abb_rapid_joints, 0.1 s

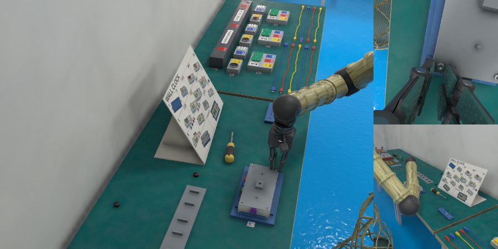R joints 23 38 127 128 -137 -107 163, 475 -110 63, 0 -2 -100, 99 -13 1, 16. Torso joints 822. Base. Camera 479 1162 1105, 20 -79 -58, -97 -25 0
MoveAbsJ [23.1,38.5,127.2,128.3,-137.4,-106.9,163.0], vmax, fine, tool0;
g_MoveTo 15.6;
Set_torso [822.4];
Set_base [0.0,0.0,0.0];

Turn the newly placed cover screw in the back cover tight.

MoveAbsJ [28.2,40.3,121.9,127.6,-134.8,-104.0,142.0], vmax, fine, tool0;
g_MoveTo 15.7;
